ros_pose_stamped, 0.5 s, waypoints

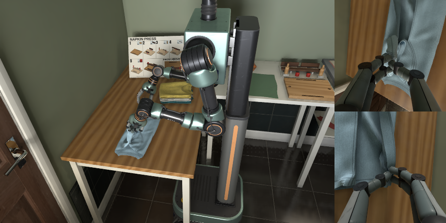R 456 -134 827, 46 35 -82, 85 11 52, 0, tips 0 -6 142, 12 6 145, -12 6 145. L 409 161 872, 47 -27 -84, -88 -9 -46, 0, tips 0 4 144, 12 -5 148, -12 4 144. Base. Camera -28 1102 1740, 20 -77 -60, -98 -21 -5
right_pose: {position: {x: 0.4560, y: -0.1337, z: 0.8275}, orientation: {x: 0.598, y: 0.742, z: 0.293, w: 0.071}}
right_gripper: {position: 0.0000}
right_thumb: {thumb_x: 0.0000, thumb_y: -0.0059, thumb_z: 0.1422}
right_index: {index_x: 0.0115, index_y: 0.0055, index_z: 0.1446}
right_middle: {middle_x: -0.0115, middle_y: 0.0064, middle_z: 0.1447}
left_pose: {position: {x: 0.4086, y: 0.1609, z: 0.8720}, orientation: {x: -0.687, y: 0.670, z: -0.274, w: 0.068}}
left_gripper: {position: 0.0000}
left_thumb: {thumb_x: 0.0000, thumb_y: 0.0039, thumb_z: 0.1444}
left_index: {index_x: 0.0115, index_y: -0.0049, index_z: 0.1477}
left_middle: {middle_x: -0.0115, middle_y: 0.0041, middle_z: 0.1436}
base: {forward: 0.0000, left: 0.0000, turn_left: 0.000}

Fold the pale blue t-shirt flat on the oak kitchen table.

right_pose: {position: {x: 0.4506, y: -0.1333, z: 0.8217}, orientation: {x: 0.594, y: 0.735, z: 0.311, w: 0.101}}
right_thumb: {thumb_x: 0.0000, thumb_y: 0.0119, thumb_z: 0.1321}
right_index: {index_x: 0.0115, index_y: -0.0094, index_z: 0.1372}
right_middle: {middle_x: -0.0115, middle_y: -0.0097, middle_z: 0.1365}
left_pose: {position: {x: 0.3873, y: 0.1615, z: 0.8526}, orientation: {x: -0.688, y: 0.653, z: -0.307, w: 0.083}}
left_thumb: {thumb_x: 0.0000, thumb_y: -0.0108, thumb_z: 0.1362}
left_index: {index_x: 0.0115, index_y: 0.0107, index_z: 0.1400}
left_middle: {middle_x: -0.0115, middle_y: 0.0103, middle_z: 0.1397}
base: {forward: 0.0001, left: 0.0000, turn_left: 0.000}
